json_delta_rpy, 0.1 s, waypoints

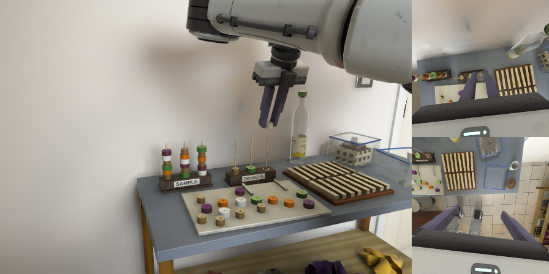R 422 -127 299, 0 0 -100, 0 -100 0, 128. L 613 200 170, 33 6 -94, 18 -98 0, 24. Base. Camera -153 477 343, 96 -13 -26, -14 -99 -1

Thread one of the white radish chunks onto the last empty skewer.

{"right": {"position": {"x": -0.3, "y": -0.8, "z": 0.2}}, "left": {"position": {"x": 0.0, "y": 0.0, "z": -5.0}, "rotation": {"roll": 0.0, "pitch": 0.0, "yaw": 0.1}, "grip": 0.11}, "base": {"forward": -0.3, "left": -0.1, "turn_left": 0.0}}
